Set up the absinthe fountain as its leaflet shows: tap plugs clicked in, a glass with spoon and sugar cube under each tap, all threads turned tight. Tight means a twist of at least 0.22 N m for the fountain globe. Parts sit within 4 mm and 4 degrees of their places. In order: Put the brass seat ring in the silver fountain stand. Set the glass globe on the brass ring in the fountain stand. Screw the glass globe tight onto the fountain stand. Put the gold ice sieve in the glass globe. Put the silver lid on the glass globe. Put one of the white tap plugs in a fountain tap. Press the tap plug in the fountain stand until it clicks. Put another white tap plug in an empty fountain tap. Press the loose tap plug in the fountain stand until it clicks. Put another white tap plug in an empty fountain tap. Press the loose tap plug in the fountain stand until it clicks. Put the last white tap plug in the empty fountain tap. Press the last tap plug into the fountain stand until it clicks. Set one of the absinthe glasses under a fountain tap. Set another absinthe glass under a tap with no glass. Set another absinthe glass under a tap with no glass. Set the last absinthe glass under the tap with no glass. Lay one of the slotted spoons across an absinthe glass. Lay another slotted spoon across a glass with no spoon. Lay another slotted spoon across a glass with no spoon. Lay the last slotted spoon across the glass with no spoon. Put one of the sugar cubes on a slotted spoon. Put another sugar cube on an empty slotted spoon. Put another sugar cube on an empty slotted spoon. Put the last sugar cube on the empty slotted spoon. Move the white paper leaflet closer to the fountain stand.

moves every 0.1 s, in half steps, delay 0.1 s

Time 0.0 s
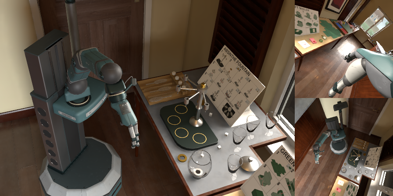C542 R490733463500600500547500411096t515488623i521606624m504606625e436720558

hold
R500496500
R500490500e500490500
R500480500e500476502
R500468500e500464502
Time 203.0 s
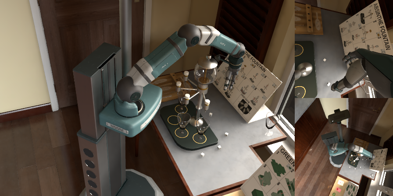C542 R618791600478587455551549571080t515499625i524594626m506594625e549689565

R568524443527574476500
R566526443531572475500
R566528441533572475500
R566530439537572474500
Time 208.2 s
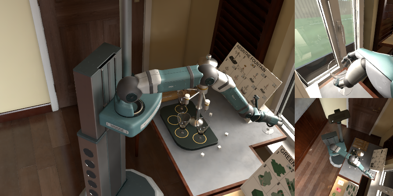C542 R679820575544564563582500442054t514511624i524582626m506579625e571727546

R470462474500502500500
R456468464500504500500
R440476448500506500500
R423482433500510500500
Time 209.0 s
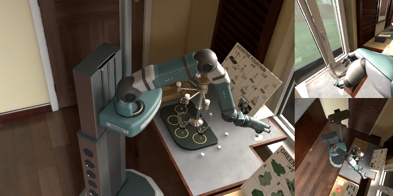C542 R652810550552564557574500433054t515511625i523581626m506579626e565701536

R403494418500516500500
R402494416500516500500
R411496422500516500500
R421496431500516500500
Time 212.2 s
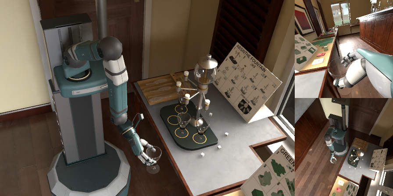C542 R511808497576564493490500400054t515511625i524581626m506579626e468689536

B427505419
B427506418
B426506417
B427506420
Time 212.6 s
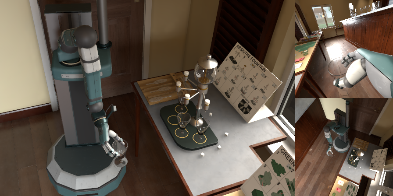C542 R472808507572564473465500406054t515511625i524581626m506579626e441689555

B427506421
B428506422
B429505423
B432505426
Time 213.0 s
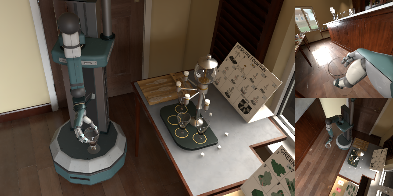C542 R438808527563564457443500418054t515511625i524581626m506579626e420689582

B434505427
B436505429
B439505433
B442504437
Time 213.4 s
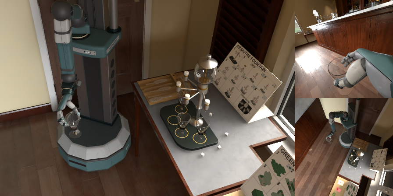C542 R412808552552564444426500433054t515511625i524581626m506579626e407689610

B445504442
B448504444
B451503449
B455503455
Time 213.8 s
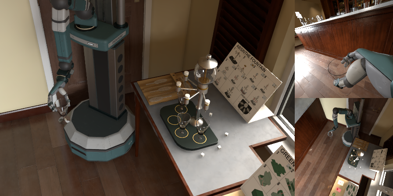C542 R395808576540564435415500448054t515511625i524581626m506579626e401689635

R502500500 B460502459
B464502465
R500500498 B469502470
B474501475
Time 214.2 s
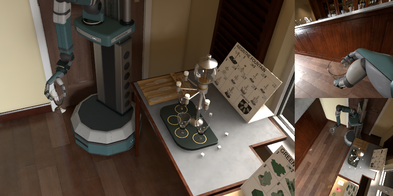C542 R387808595531564430409500460054t515511625i524581626m506579626e400689654

B478501482
B483501486
R502498500 B488501490
B493501494
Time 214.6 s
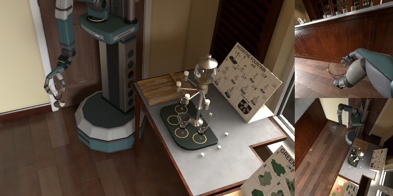C542 R384808605527564428406500465054t515511625i524581626m506579626e401689664

hold
B500501501
B500501505
B500501510
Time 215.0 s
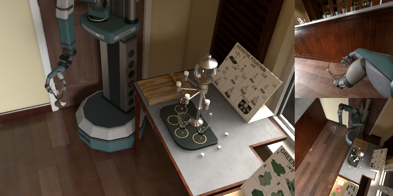C542 R385808606527564428406500465054t515511625i524581626m506579626e402689666

B500501515
B500501519
B500501525
B500501530
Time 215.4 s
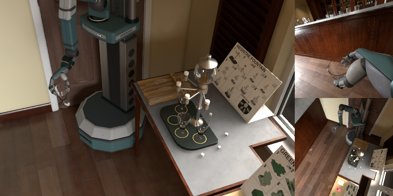C542 R392808603531564430408500460054t515511625i524581626m506579626e405689664

Rt503514499m499493498 B500501534
R502500500 B500501538
B500501542
B499501547
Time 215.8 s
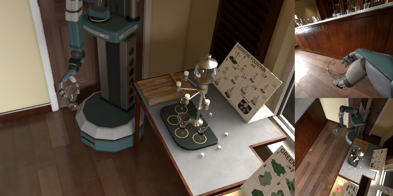C542 R408808598538564434413500450054t516511625i524581626m506578625e413689661

B499501551
B499501555
B500501558
Rt500514498 B499501562
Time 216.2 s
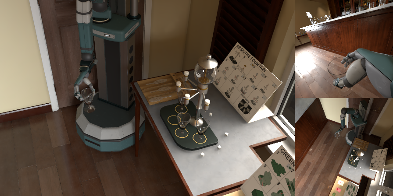C542 R431808595548564441422500437054t516511625i524581626m506578625e426689657

B499501564
R502498502 B499501568
B499501570
B499501572
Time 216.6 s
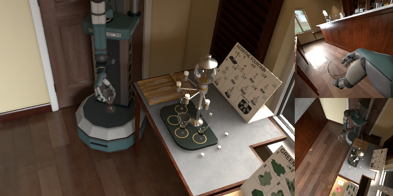C542 R461808596559564452436500423054t515510624i524581625m506578625e443689656

B499501575
B499501577
R500498500500500500500 B499501580
B498501581
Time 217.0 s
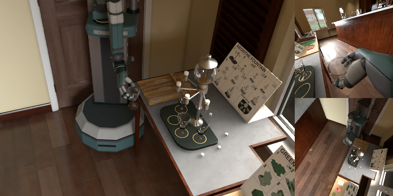C542 R494808604569564467456501410054t515510624i524581625m506578625e462689658

B498501582
B498501584
B498501585
B498502585
